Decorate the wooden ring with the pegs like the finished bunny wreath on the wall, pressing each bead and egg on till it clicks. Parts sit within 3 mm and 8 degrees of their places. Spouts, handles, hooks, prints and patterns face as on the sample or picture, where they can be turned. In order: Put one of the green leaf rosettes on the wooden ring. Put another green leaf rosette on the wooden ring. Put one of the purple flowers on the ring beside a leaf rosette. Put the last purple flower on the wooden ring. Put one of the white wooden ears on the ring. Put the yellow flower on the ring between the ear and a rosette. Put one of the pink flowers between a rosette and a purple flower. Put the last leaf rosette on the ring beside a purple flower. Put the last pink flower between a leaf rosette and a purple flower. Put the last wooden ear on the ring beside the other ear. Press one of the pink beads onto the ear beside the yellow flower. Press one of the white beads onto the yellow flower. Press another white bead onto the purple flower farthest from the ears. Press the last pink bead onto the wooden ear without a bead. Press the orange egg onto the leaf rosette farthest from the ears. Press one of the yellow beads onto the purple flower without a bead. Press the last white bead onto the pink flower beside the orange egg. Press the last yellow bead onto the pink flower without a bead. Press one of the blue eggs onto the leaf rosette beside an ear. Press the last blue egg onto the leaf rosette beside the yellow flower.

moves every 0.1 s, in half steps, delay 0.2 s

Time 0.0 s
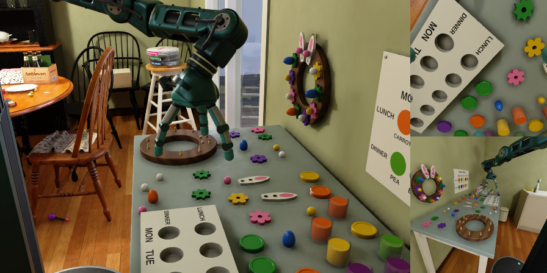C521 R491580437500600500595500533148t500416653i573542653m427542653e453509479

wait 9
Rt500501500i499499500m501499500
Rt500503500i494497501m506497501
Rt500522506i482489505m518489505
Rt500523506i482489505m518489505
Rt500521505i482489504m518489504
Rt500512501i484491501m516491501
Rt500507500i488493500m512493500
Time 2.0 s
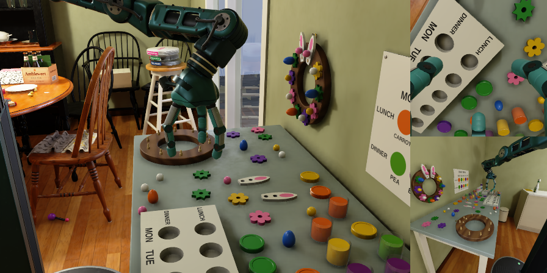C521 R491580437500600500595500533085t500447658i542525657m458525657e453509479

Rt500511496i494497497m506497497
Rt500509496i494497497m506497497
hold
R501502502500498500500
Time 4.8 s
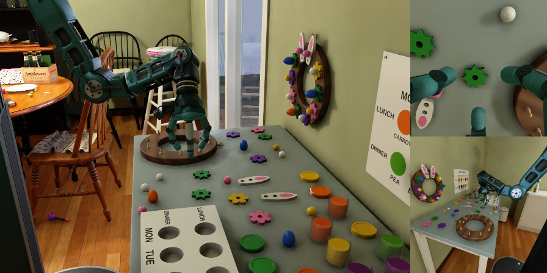C521 R482607498501600501489499599058t500463652i532519653m468519653e416569522

R490498507498494501500
hold
R498500501
hold
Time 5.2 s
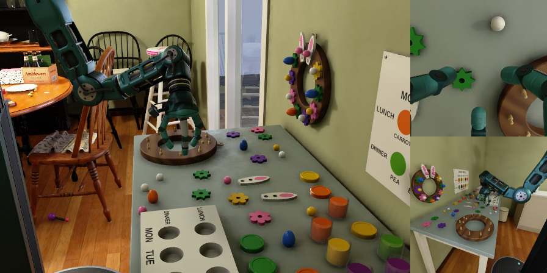C521 R479607500500600500481500598058t500463652i532519653m468519653e413570522

hold
B500500499
B500500494
B500500483
B500500471
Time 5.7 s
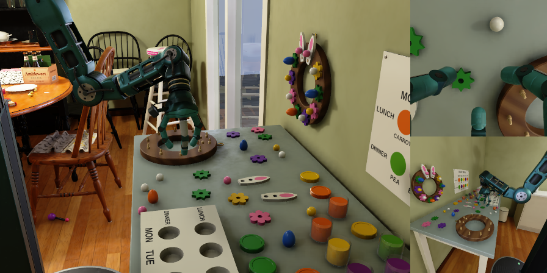C521 R478607500500600500482500598058t500463652i532519653m468519653e413570522

R500500497 B500500459
B500500449
B500500440
B500500433
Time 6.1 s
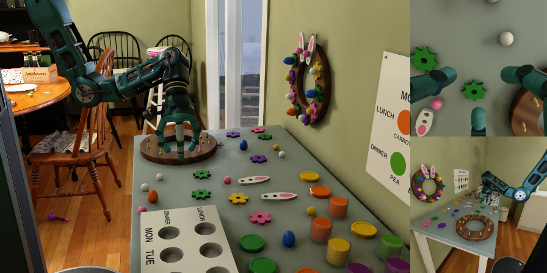C521 R476607488500600500492500600058t500463652i532519653m468519653e413570517

B500500427
R499500498 B500500422
B500500418
B500500417
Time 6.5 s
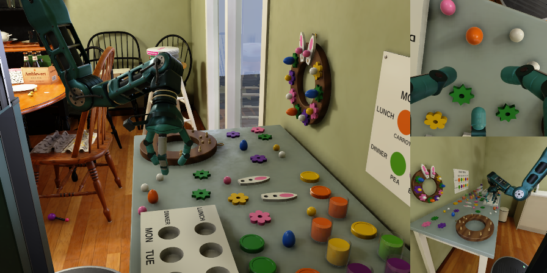C521 R467607466500600500513500599058t500463652i532519653m468519653e412570507

B500500417
B500500420
B500500423
B500500429
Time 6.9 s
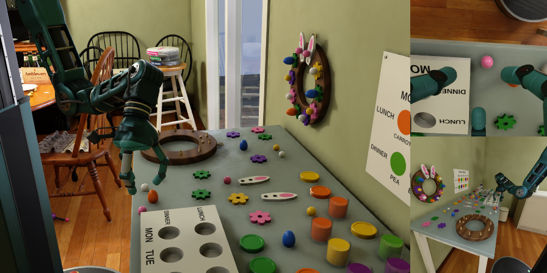C521 R452607443500600500536500593058t500463652i532519653m468519653e408570496

B500500436
B500500444
R501500502 B500500454
B500500464
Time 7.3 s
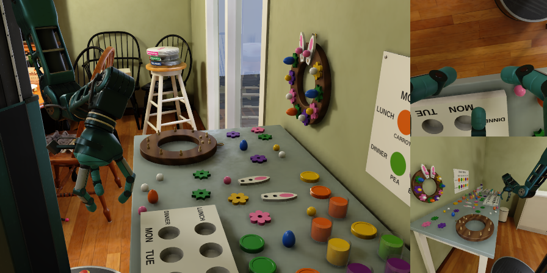C521 R436607427500600500553500585058t500463652i532519653m468519653e403570489

B500500476
R503500500 B500500487
B504500497
B516500501
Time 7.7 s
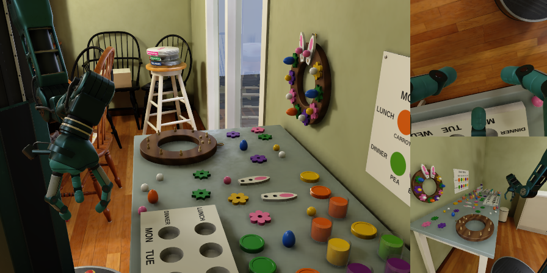C521 R429607422500600500559500580058t500463652i532519653m468519653e401570486

R503500500 B532500501
B546500500
B555500500
B559500500
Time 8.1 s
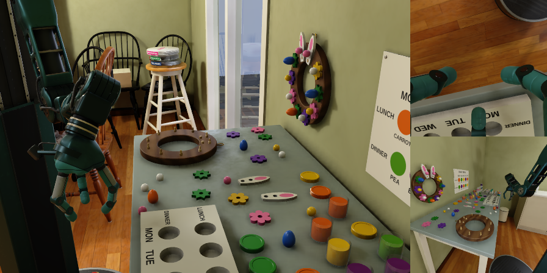C521 R438607418500600500559500580058t500463652i532519653m468519653e410570480

B559500500
B553500500
B542500500
B528500500
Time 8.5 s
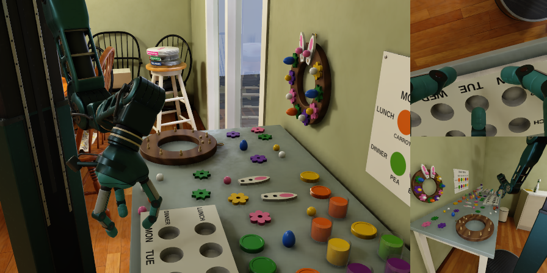C521 R461607406499600500559500580058t500463652i532519653m468519653e432570469

B512500501
B502500511
B498500527
B499500541
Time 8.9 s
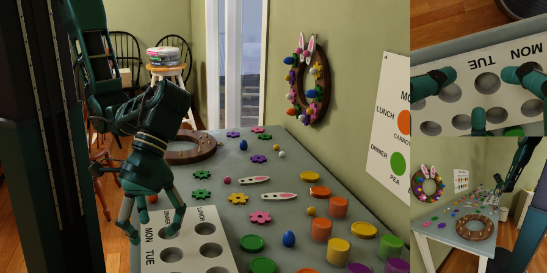C521 R468608403499600500559500581058t500463652i532519653m468519653e438570466

R504500502 B500500542
R507502500 B501500529
hold
R498500497
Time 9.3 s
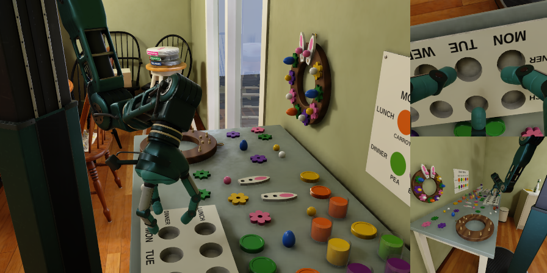C521 R477607411500600500550500587058t500463652i532519653m468519653e441570470

hold
hold
hold
hold
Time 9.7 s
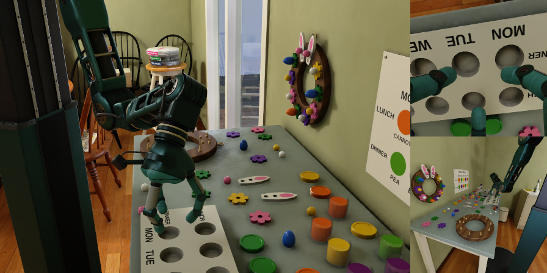C521 R477607410500600500550500587058t500463652i532519653m468519653e442570470

R508504529500492500500t500495497i504502497m496502497
R512506558500482500500t500499491i499500489m501500489
R517508584500474500500t500504487i497498487m503498487
R522508595500470500500t500508495i495497498m505497498
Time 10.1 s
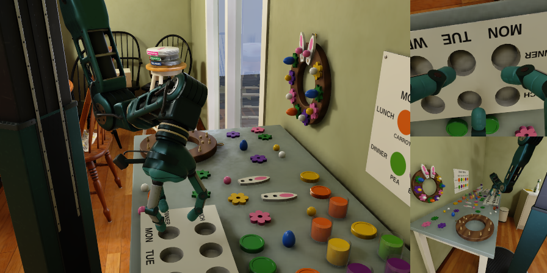C521 R479608416500600500545500589060t500461649i533519649m467519649e440571474

R524510601500470500500t500499500i501501499m499501499
R524510601500470500500t500500498i500500497m500500497
R524510598502468499500
R524510598503468500500t500503496i500500499m500500499
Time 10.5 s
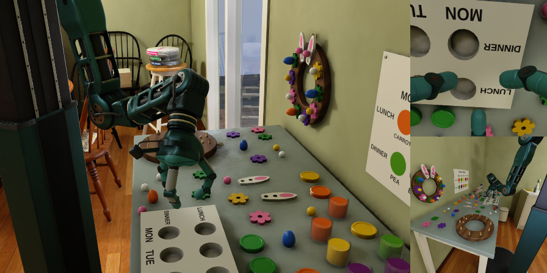C521 R484610439500600499522501598053t500465642i530517641m470517641e433574484

R523512600503470500500t500507498i490494496m510494496
R523516600502470499500t500499501i500500499m500500499
R522524598502470499500t500500501i497498498m503498498
R520534589502470499500t500497500i504502499m496502499
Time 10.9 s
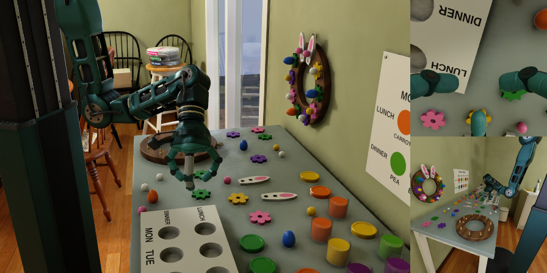C521 R488612457500600499502501600042t500470639i525514638m475514638e427575489

R515542565503474500500i503502500m497502500
R511544539502480499500
R505530516502490499500t500499499
hold
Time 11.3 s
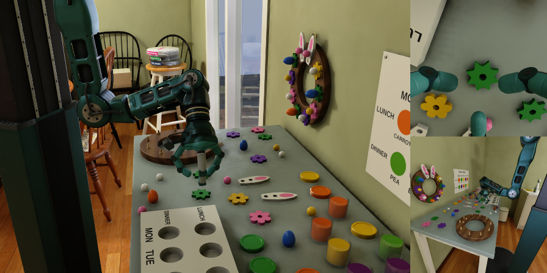C521 R491620471500600499484501599050t500467639i529516638m471516638e424575491

hold
hold
R500524500
R499548498
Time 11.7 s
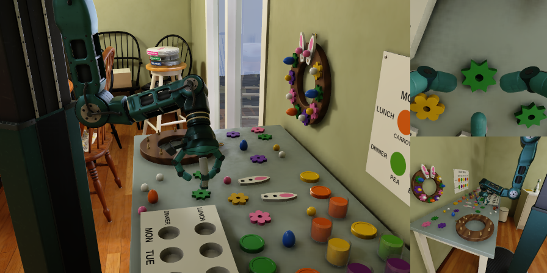C521 R491622472500600500483500598051t500466638i529517638m471517638e423575491

R497550500
R500536500
R500526500500498500500
R500522500
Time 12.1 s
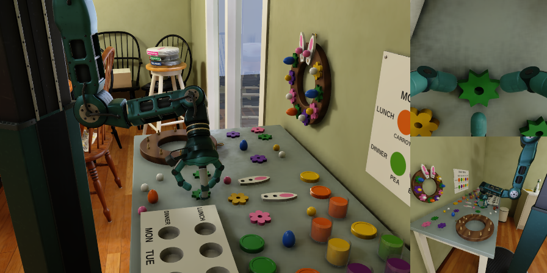C521 R491630472500600500483500598051t500466638i529517638m471517638e422575491

R500514500
Rt500500501
Ri500500501
Rm500500501
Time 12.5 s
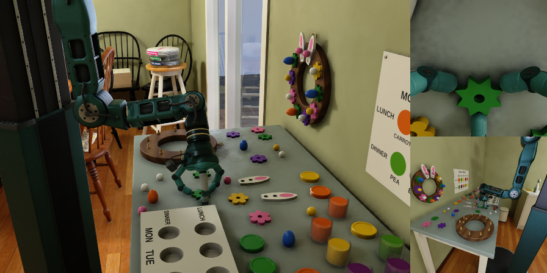C521 R491632472500600500482500598051t500466638i529517638m471517638e422575491

Rt500503499i497498499m503498499
R500506500t500505499i495497499m505497499
hold
R500502500i496498500m504497500
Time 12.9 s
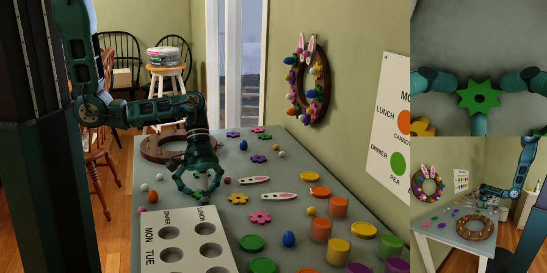C521 R491633472500600500482500598046t500469637i527516637m473516637e422575491

R498500501t500497502i499500500m501500500
Rt500499500i497499498m503498498
Rt500501499i496498497m505497497
hold
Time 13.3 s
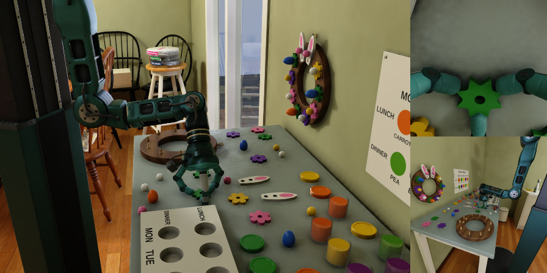C521 R491633472500600500482500598043t500469637i525514636m475515637e422575491

Rt500504498i495497499m506496498
hold
Rm506496498
R500496500
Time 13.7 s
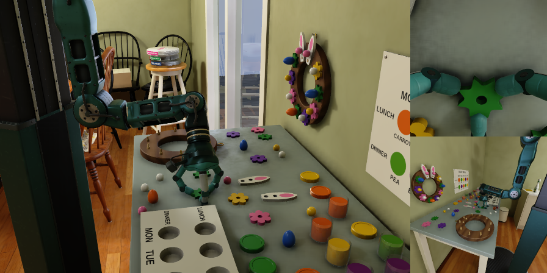C521 R491633472500600500482500598041t500470636i524514636m475514637e422575491

R500480500
R501456502500502497500t500502499i495497498m506496497
R501428512504508492500m506496497
R500412524507518485500
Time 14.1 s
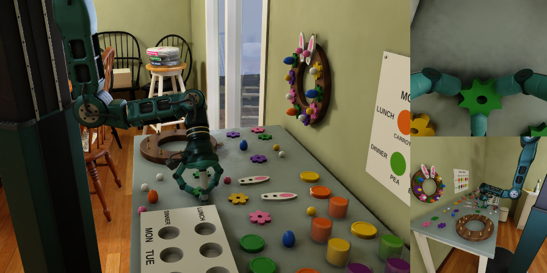C521 R491626472501600500483500599041t500471636i524514637m475514637e422575491

R497416544512536476500
R495434561518550467500
R492458575526554461500
R490478581531554458500
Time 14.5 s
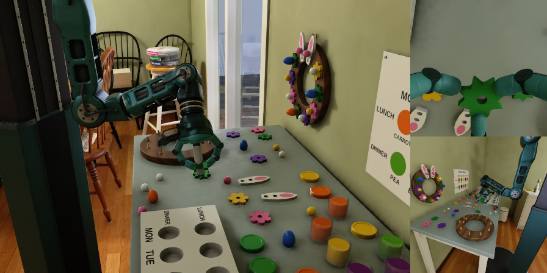C521 R491612480518598506505493600041t500471636i524514637m475514637e419575491

R485494585535552460500
R480500589537552463500
R474502593543552471500
R468504595549552479500m506495497
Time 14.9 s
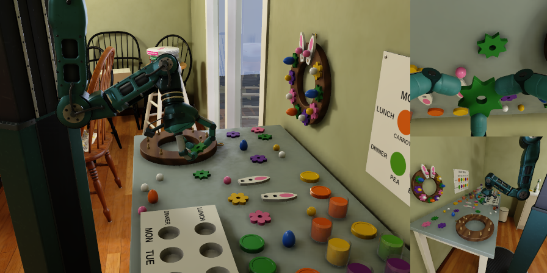C521 R490608498549586514535466587041t500471636i524514637m475514637e407574487

R461504595555550494500m506495497
R457504593557546508500m506495497
R451502592559544519500m506495497
R447502590556544526500m506495497
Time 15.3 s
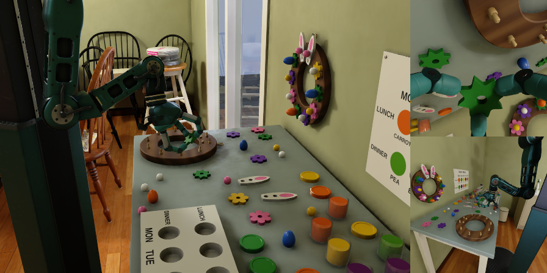C521 R482608517562575523557437553041t500471636i524514637m475514637e403572480

R442500587551546532500m506495497
R437500583544546540500m506495497
R432500579532548548500m506495497
R431500572520550552500m506495496
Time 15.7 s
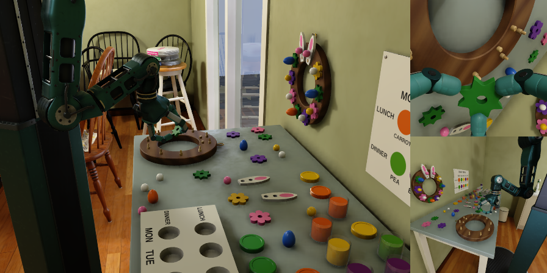C521 R470608535555578530580441507041t500471636i524514637m475514637e405573478

R431502565506552555500m506495496
R432504559497550557500m506495496
R436508551488548555500m506495497
R442514542483546555500m506495497
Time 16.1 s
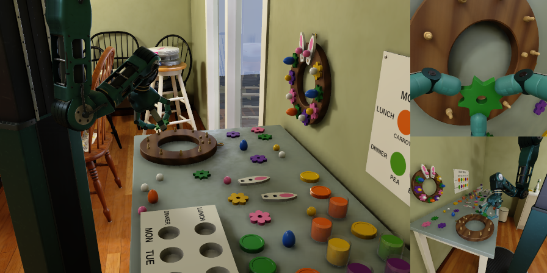C521 R456609548532593519592474472041t500471636i524514637m475514637e415574484

R455520533481540549500m506495497
R471524521484530536500m506495496
R485516511490518520500m506495496
Rm506494496
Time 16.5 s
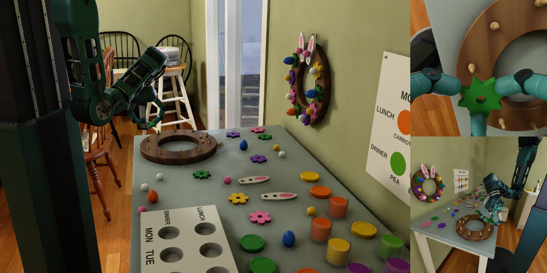C521 R445613554503600502585498448041t500471636i524514637m475514637e422575493

R499500498501500502500m506494497
Rm506494497
Ri496496497m506494497
R501504502i496497497m506494496
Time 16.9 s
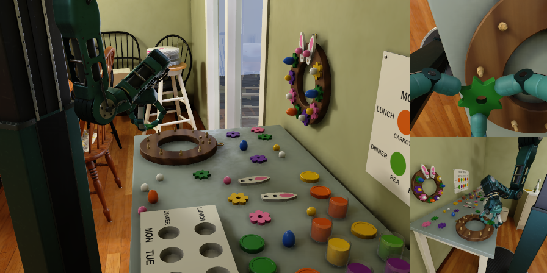C521 R444614555500600500584500446041t500471636i524514637m475514637e422575493

R501526509i496496497m506494496
R501546514499500498500i496496498m506494497
R500548510i496496498m506494497
R500538503t500502500i496496498m506494497
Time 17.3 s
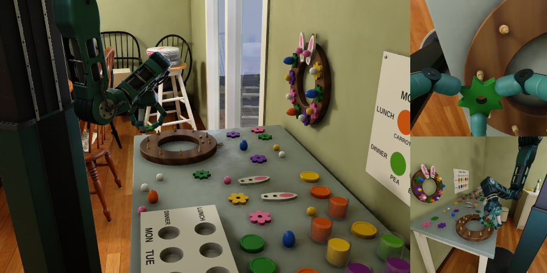C521 R445618556500600500584500446041t500471636i524514636m475514637e423575494

R500532500i496496498m506494497
R499528498i496496498m506494497
R500518500t500502499i496496497m506494496
Ri496496498m506494497
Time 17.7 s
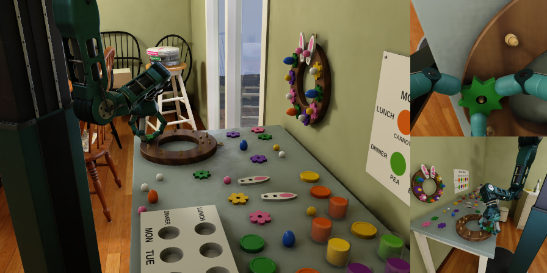C521 R444626556501600500584499446041t500470637i524514637m475514637e422575493

Ri496496498m506494497
Ri496496498m506494497
Ri497497498m504496497
Rt500501500i499499499m501499499
Rt500499500i501500500m499500500
Rt500498500i501501500m499501500
Rt500498500i502501500m498501500
Rt500498500i502501500m498501500
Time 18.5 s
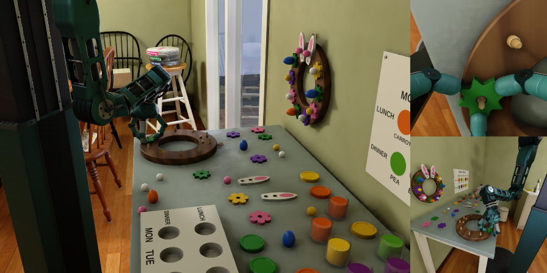C521 R444627557501600500584499446043t500469637i525514636m474515637e422575493

R500498500i502501500
R500490500502502499500
R500476500503500498500i501501500
R503450498508498494500
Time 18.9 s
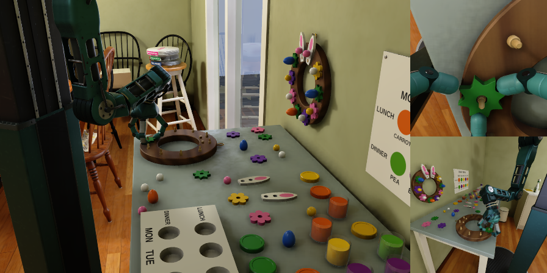C521 R444626557501600500584499446047t500468637i527515637m473516637e422575493

R510428493515494487500
R526436481518476474500t500501500
R542460472519454464500
R550482466514446455500
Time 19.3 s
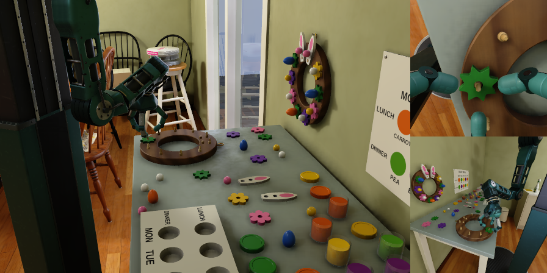C521 R446615556508599508585498448047t500468637i527516637m473516637e420575489

R550494464511446450500
R551500461504448448500
R554502458496448446500
R555502453487446448500
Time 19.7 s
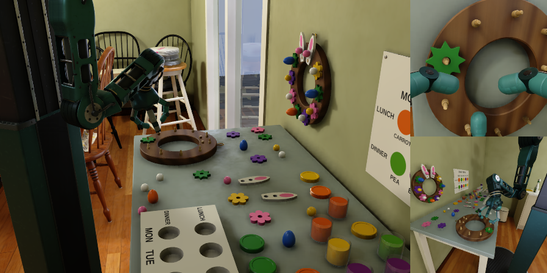C521 R457611549532591525594472481047t500468637i527516637m473516637e414574483

R557502449482444451500
R559500445477444458500
R560500439471442464500
R558500433466440470500
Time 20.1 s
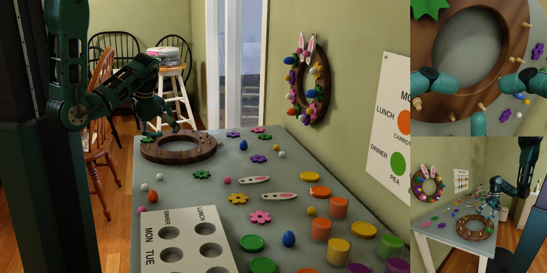C521 R469611540551579535578441520047t500468637i527516637m473516637e407573478

R553500430462440475500
R550500429457442482500
R547500429455442488500
R542500432452444498500
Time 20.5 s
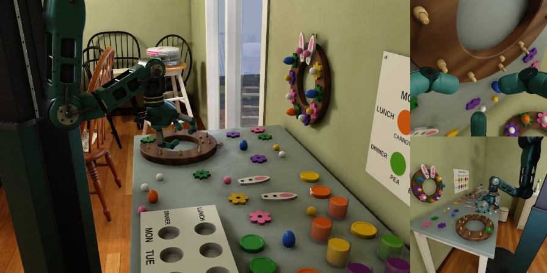C521 R480611526551577539548438562047t500468637i527516637m473516637e405573482

R537500436449446505500
R534504441448448513500
R529510444448448520500
R524524455454450528500
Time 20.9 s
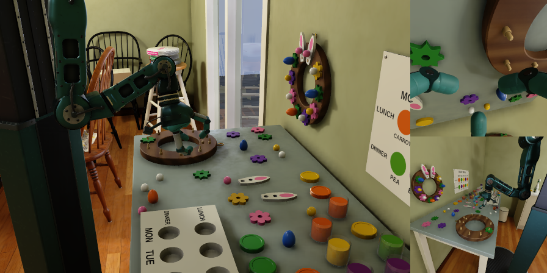C521 R488612511537589528516464592047t500468637i527516637m473516637e413575488

R519534464459450532500
R512538479467456534500
R506534491476466528500
R503520498487482517500
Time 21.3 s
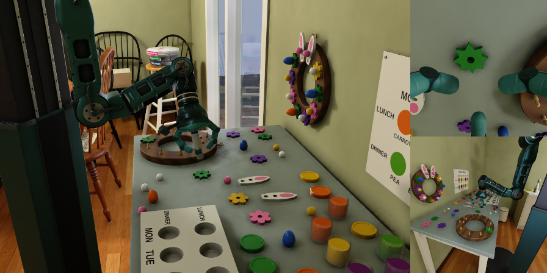C521 R492617502510599507484495599047t500468637i527516637m473516637e424575492

hold
R500500500
hold
R500504500t500498502i502501502m498501502
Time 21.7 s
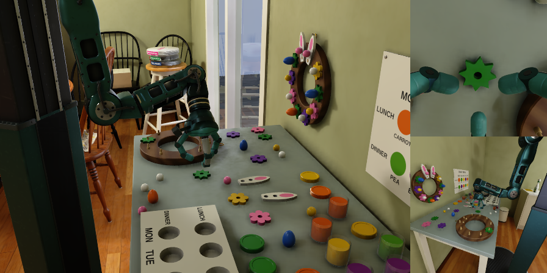C521 R492621501499600500473500596047t500468637i527516637m473516637e427575494

R500522500
R498540501502500499500
R498548501
R498544501
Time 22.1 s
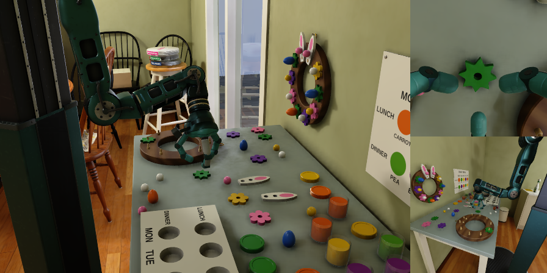C521 R492625501500600500473500596050t500467639i529517638m471517639e426575493

R500534500
R500524500
R500512500
hold
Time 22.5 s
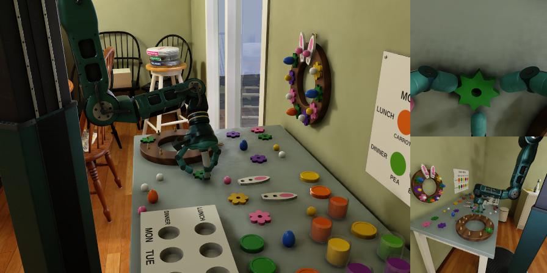C521 R492632501500600500474500596051t500467639i529517638m471517639e426575493

hold
Rt500505498i496497498m504498498
hold
hold
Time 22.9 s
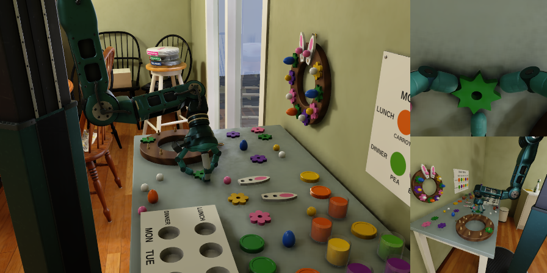C521 R492632501501600500474500596050t500467638i529517638m471517638e426575493

Rt500497501i496497500
Rt500498501i498499499m503498499
Rt500501500i496498498m505497498
Ri498499498
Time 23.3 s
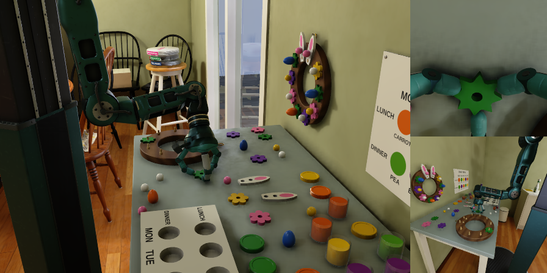C521 R492633501501600500474500596043t500470636i525514636m474515636e426575493

R499500498t500504499i496498499m505497499
Rm504497499
Ri497498500
Rt500504498m503497498
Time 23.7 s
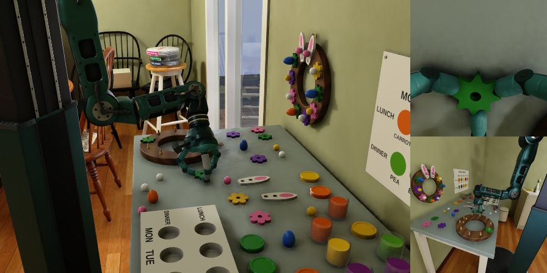C521 R492633501500600500473500596040t500469637i523513635m476514636e426575493

hold
Ri498497498m503497498
Ri498497498m503497498
Ri498497498m502497498
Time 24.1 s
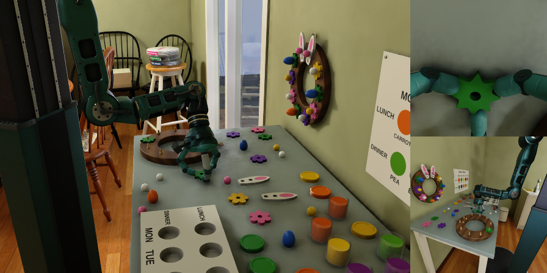C521 R492633501500600500474500596040t500469636i523513636m476514636e426575493

R500488500i498497499m502496499
R500466500i499497499m502496499
R497436507500494500500i499497499m502496499
R489412518500484500500i499497499m502496498
